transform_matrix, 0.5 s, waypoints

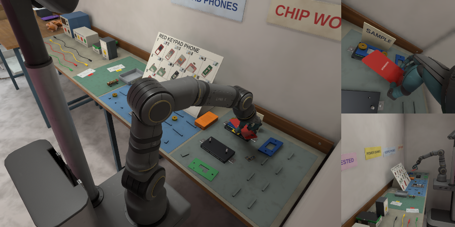R 476 -84 102, -4 13 -99, 89 -45 -10, 29, tips 13 11 91, 13 70 91, 5 37 56. Base. Camera -170 -341 704, 54 55 -63, 72 -69 1
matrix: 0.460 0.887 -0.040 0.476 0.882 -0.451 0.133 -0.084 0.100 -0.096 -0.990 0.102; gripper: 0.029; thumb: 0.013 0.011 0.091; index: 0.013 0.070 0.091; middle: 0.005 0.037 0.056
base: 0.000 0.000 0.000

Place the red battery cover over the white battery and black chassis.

matrix: -0.155 0.984 -0.086 0.425 0.982 0.163 0.094 0.035 0.106 -0.070 -0.992 0.101; gripper: 0.015; thumb: 0.012 0.014 0.090; index: 0.013 0.064 0.090
